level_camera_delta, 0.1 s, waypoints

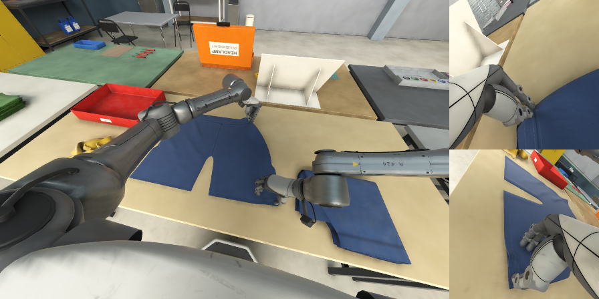R 165 568 211, -3 100 2, -78 -4 62, 53, tips 13 16 134, 25 86 135, 6 86 135, -11 86 132. L 143 537 635, 0 100 0, -94 0 -35, 0, tips 17 -43 135, 27 -54 136, 2 -54 136, -11 -49 130. Base. Head 13 52. Camera 586, 0 79 62, 100 0 0

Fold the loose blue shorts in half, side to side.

R500503500501499499501t500501501i500500500m500499500r500499500 L500501500500499500500t504467484i493518491m503512493r500498501 B500500500 E499500
